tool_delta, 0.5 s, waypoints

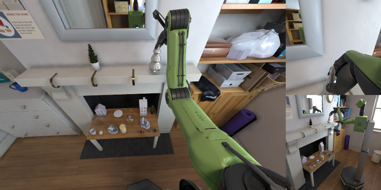R 89 207 612, -40 83 39, 54 -13 83, 18, tips 16 26 125, 25 57 126, 6 60 125, -10 43 56. Base. Head -14 45. Camera 1158, 0 70 71, 100 0 0

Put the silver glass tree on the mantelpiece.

R496594515503494508485t503525492i496485494m499491496r500500500 B500500500 E500499
